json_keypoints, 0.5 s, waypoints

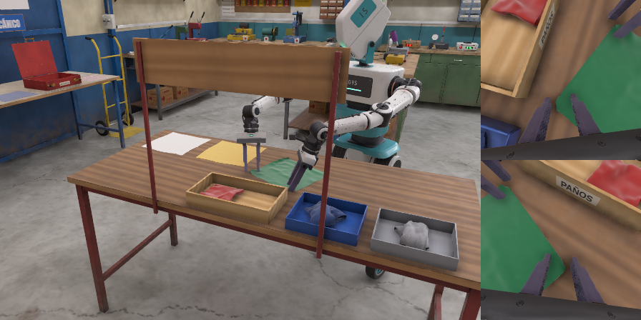R 712 -113 825, 24 29 -93, 72 -70 -3, 42. L 706 112 825, 24 -28 -93, -70 -72 3, 41. Base. Camera 1784 999 1523, -62 -68 -39, -74 67 0
{"right": {"points": [683.9, -147.9, 936.3, 690.2, -91.7, 826.0, 734.6, -135.0, 824.0]}, "left": {"points": [676.6, 145.7, 936.8, 684.7, 90.0, 826.5, 727.2, 133.8, 824.4]}, "base": [0.0, 0.0, 0.000]}

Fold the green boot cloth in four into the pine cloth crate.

{"right": {"points": [685.6, -146.0, 925.4, 692.0, -89.8, 815.0, 736.4, -133.2, 813.0]}, "left": {"points": [678.4, 144.1, 925.7, 686.5, 88.5, 815.3, 729.0, 132.2, 813.3]}, "base": [0.0, 0.0, 0.001]}
